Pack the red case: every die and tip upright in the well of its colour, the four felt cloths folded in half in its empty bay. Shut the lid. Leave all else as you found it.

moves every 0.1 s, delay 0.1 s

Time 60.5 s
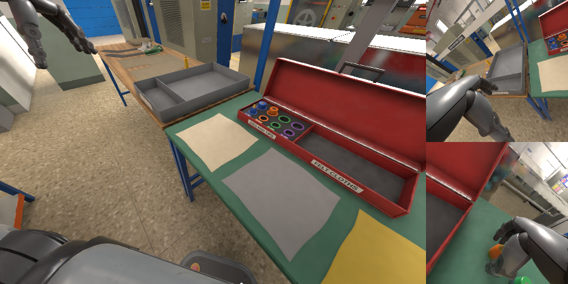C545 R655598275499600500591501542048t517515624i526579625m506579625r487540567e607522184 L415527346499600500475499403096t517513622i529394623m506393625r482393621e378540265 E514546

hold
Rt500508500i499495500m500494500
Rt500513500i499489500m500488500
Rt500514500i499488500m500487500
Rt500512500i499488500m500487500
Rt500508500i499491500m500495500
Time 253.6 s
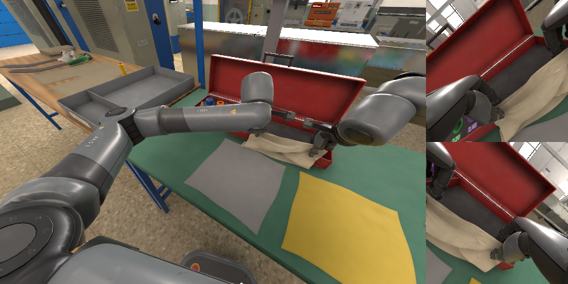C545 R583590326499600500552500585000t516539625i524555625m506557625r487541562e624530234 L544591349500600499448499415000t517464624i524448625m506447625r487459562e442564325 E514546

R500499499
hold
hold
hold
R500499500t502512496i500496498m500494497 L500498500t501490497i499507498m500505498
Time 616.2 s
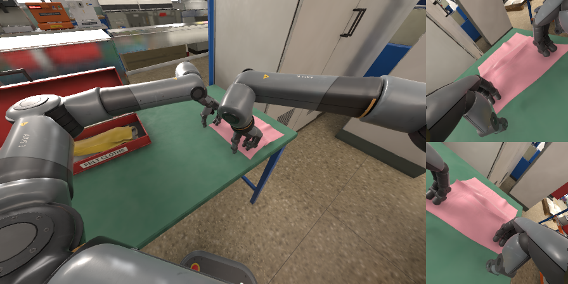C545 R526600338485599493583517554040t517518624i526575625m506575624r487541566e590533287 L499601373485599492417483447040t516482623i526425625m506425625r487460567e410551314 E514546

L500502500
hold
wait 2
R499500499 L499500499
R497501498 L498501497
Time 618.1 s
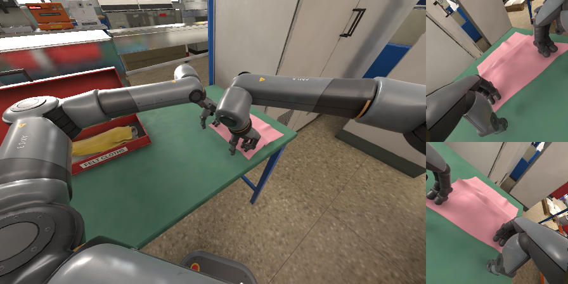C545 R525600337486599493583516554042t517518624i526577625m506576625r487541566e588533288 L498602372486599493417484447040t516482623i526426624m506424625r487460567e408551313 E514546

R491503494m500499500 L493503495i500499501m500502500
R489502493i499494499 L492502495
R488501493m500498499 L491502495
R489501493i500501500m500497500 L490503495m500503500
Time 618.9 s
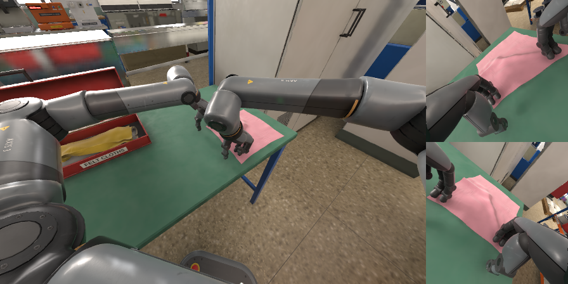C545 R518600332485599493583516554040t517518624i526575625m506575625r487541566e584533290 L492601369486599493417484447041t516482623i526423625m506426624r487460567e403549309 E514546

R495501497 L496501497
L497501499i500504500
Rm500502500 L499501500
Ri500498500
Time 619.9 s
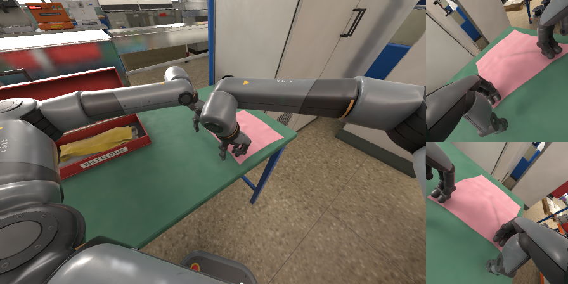C545 R516599331485599493583516554039t517518624i526573624m506575624r487541566e583533290 L491601368485599492417483447040t516482623i526426624m506425625r487460567e403549309 E514546

R500497500i500501500 Li500499500
hold
hold
hold
R502498501 L502497500
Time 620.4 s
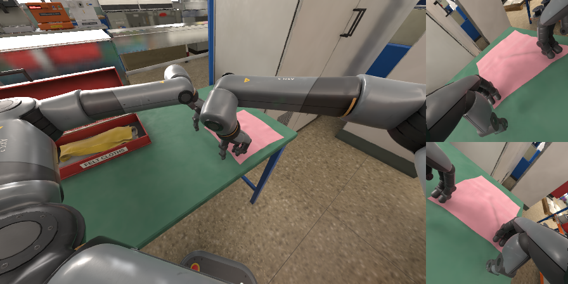C545 R516599331485599492583517554040t517518624i526575625m506575624r487541566e584532290 L491601368485599492417483447040t516482623i526425624m506425625r487460567e403549309 E514546

R504496502500500499500 L504494500501500499500
R507493504501500498500 L508491501501500498500
R510491506502500497500 L511490503502500497500
R515492509503500496500 L517492507502500496500
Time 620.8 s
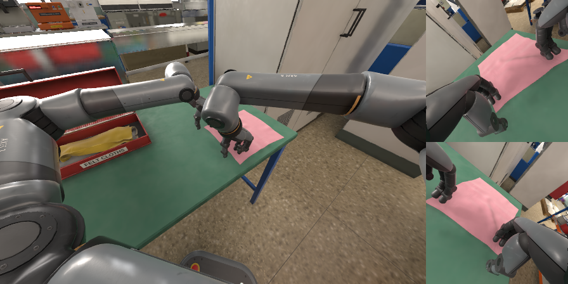C545 R520595334488599494583513554040t517518624i526575625m506575624r487541566e585531289 L495597369489599494416487447040t516482623i526425624m506425625r487460567e404549310 E514546

R520495512503500496500 L521495511502500496500
R523498515502500496500 L525498515503500496500
R526500517502500496500 L527500518503500496500
R526502518503500496500 L528501518502500497500
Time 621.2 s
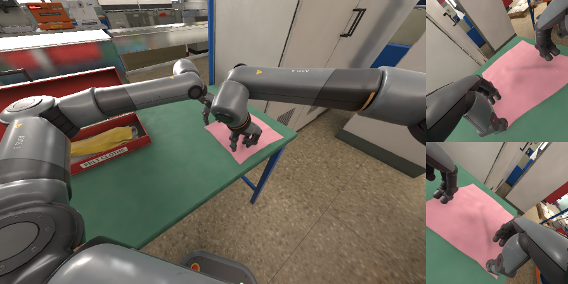C545 R529595339494600497584507554040t517518624i526575625m506575624r487541566e588529287 L505596374494600497416493447040t516482623i526425624m506425625r487460567e411551315 E514546

R526502517503500497500 L528502518503500497500
R525502516502500497500 L527502516503500496500e521504511
R523503514502500496500 L524503515503500496500
R517506511502500497500 L518505512502500497500
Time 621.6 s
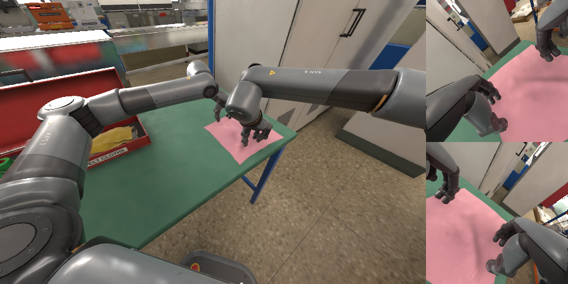C545 R540596346499600501584501555040t517518624i526575625m506575624r487541566e592529285 L516598382499600500415499447040t516482623i526425624m506425625r487460567e420554320 E514546

R512509508 L513510509
R508509505 L508509506501500499500
R504508503501500499500 L505508503
R501505502 L501505501
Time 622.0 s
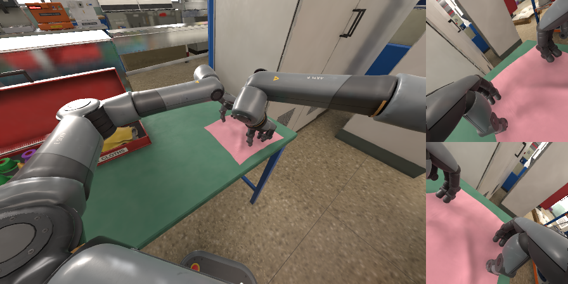C545 R544600349500600502584499554040t517518624i526575625m506575624r487541566e593531285 L520602384500600501415501447040t516482623i526425624m506425625r487460567e424557321 E514546

R500502500 L501503500
hold
hold
R500500500
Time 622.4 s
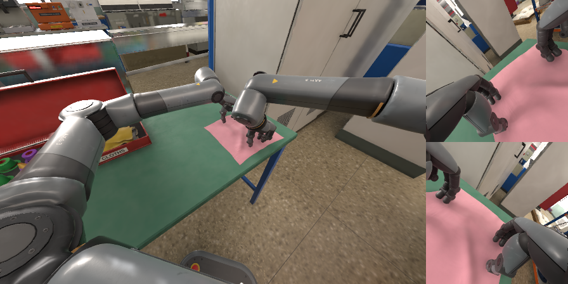C545 R544601349501600502584498554040t517518624i526575625m506575624r487541566e593531285 L521602385500600501415501447040t516482623i526425624m506425625r487460567e425557321 E514546

hold
hold
R500502500 L499501501
R499503499 L499503501
R499504499 L499504501
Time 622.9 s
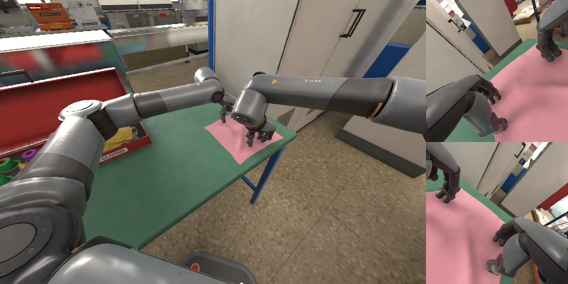C545 R543602349501600502584498554040t517518624i526575625m506575624r487541566e593531285 L521603385500600501415501447040t516482623i526425624m506425625r487460567e425557321 E514546

R500505500 L499505500
R500505500 L500505500
R501506500 L500506500
R501505501 Lt501500501
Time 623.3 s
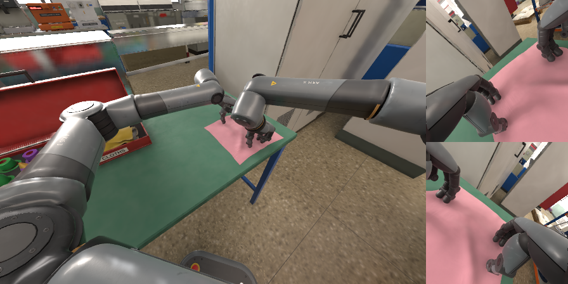C545 R544602349500600502584498554040t517519624i526575625m506575624r487541566e593532286 L521604385500600502415501447040t516482623i526425624m506425625r487460567e425558322 E514546

R501504501
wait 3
Li499507501m500509501
Lm500508502
Li499507501m500509501
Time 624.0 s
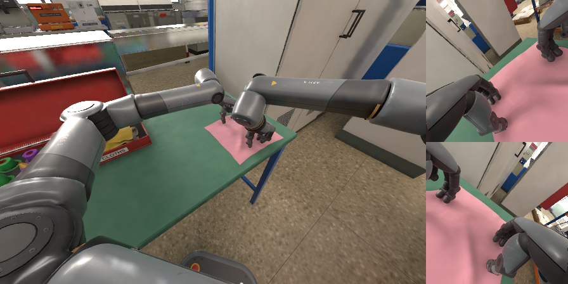C545 R544602349500600502584499554040t517519624i526575625m506575624r487541566e593532286 L521603385500600502415501447038t516482624i526428625m506427626r487460567e425558322 E514546

Rt500499500 Li499508500m500511499
Li499509499m500512498
Li499509499m500512498
Lt501499500
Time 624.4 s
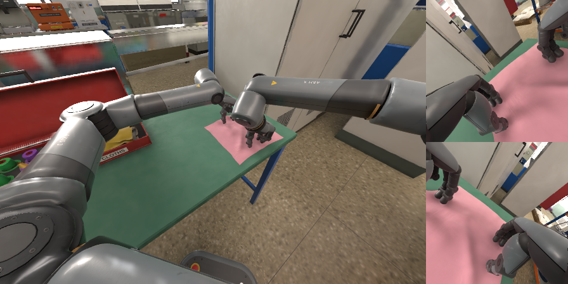C545 R543602349500600502584499554040t517518623i526575625m506575624r487541566e593532286 L521603385501600503415502447030t517482624i525438625m506434626r487460567e425558322 E514546

R500504500 L497507500
Lm500503499
hold
hold
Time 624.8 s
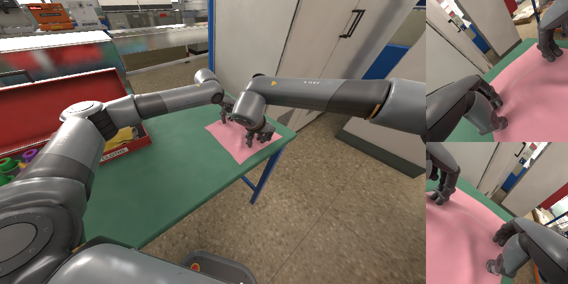C545 R543602349500600502584499554040t517519623i526575625m506575624r487541566e593532286 L521603385500600502415501447021t517480624i524442625m506441625r487460567e425558322 E514546

hold
Rm500498500
Rt499499501i499493501m500492502
hold
Ri499493501m500492502
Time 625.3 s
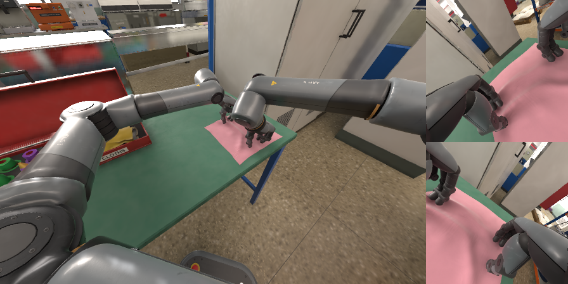C545 R544602349500600503584498554038t517518624i526572625m506573625r487541566e593532286 L521603385500600502415501447021t517480624i524442625m506441625r487460567e425558322 E514546

Ri499491500m500490500
Ri499490499m500489499 L499506500
R499506499499500501500i499491499m500488498
Rm500488497
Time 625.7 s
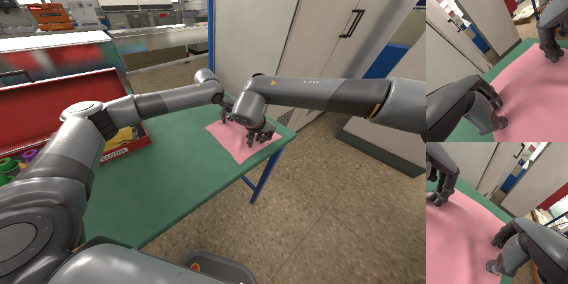C545 R544601350502600503584497554030t516517624i525559625m506569627r487541566e592532286 L521603385500600502415501447021t517480624i524443625m506442625r487460567e425558322 E514546

hold
hold
hold
hold
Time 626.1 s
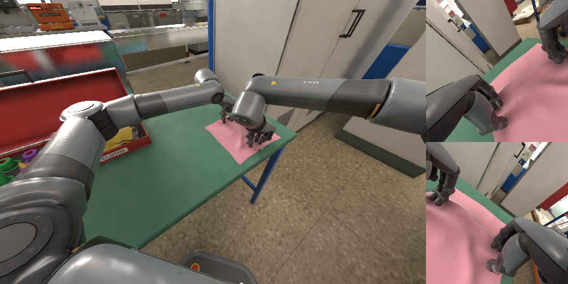C545 R544602349501600503584498554021t516520624i524557625m506559624r487541566e593532286 L521603385500600502415501447021t517480624i524443625m506442625r487460567e425558322 E514546

hold
R500504501499500501500 L499506501499500501500
R501503501497500503500 L500505501497500503500
R501503501496500505500 L500504501496500505500
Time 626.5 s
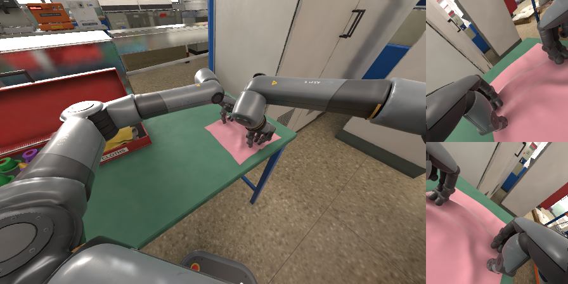C545 R544602349498600501584501554022t516520624i524557625m506558624r487541566e594532285 L521603385498600500415499447021t517480624i524443625m506442625r487460567e426558322 E514546

R501502501496500506500t500498500 L500504501496500506500
R500502500496500506500 L500504500496499506500
R500503501496500505500 L500504500496499506500
R500500500501500499500 L500501501501500499500
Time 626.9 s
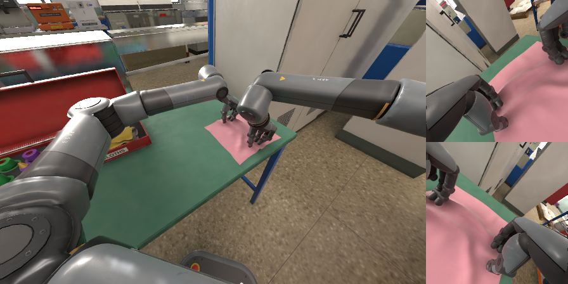C545 R544602349490599496584511554023t516518624i524557625m506558624r487541566e596533284 L521603385491599495416490447022t518481624i524443625m506442625r487460567e431556324 E514546

R499501500 L499501500
Ri500501500
hold
hold
